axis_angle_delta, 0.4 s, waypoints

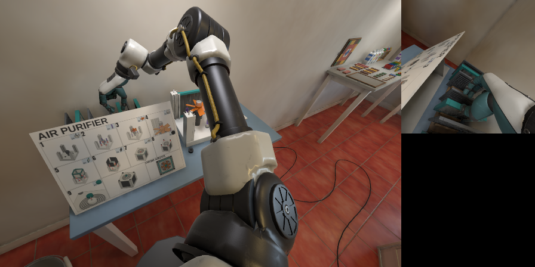R 576 -410 217, 0 0 -100, 64 77 0, 22, tips 15 28 124, 24 66 125, 6 65 125, -10 40 66, -21 39 60. Base. Head -64 42. Camera 76 -82 610, 26 -66 -70, -89 -44 9

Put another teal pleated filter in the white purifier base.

position: 0.1 0.0 0.0; gripper: 2.2; thumb: 0.0 0.0 0.0; index: 0.0 0.0 0.0; middle: 0.0 0.0 0.0; little: 0.0 0.0 0.0
base: 6.5 2.8 5.0
head: 0.2 0.0
